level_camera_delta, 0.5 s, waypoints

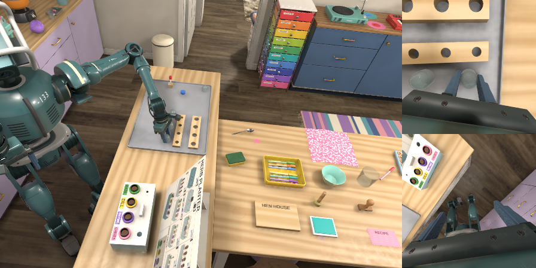R -491 706 460, 0 100 0, -67 0 -74, 110. L -102 1059 965, 19 98 -7, -33 -1 -94, 36. Base. Camera 1084, 5 72 69, 100 -7 0

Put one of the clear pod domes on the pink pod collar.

R500500500 L496481480500502500498 B500500500
